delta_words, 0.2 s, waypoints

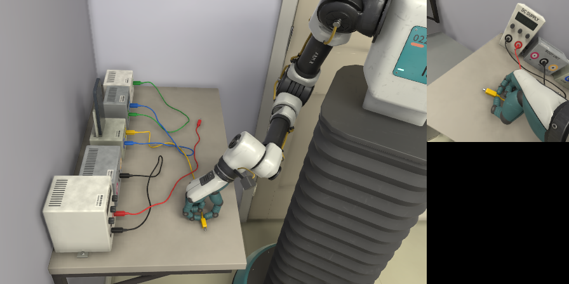R 37 791 610, 3 98 -21, -98 -1 -18, 1, tips 18 34 106, 19 55 107, 6 44 73, -10 40 65, -22 39 59. Base. Camera 786, 6 65 76, 100 -9 0

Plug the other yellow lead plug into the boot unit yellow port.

R right 1 down 1 away 1 tipaway 0 close 1t500507497i502493496m500500497r500500497l501500498 B500500500
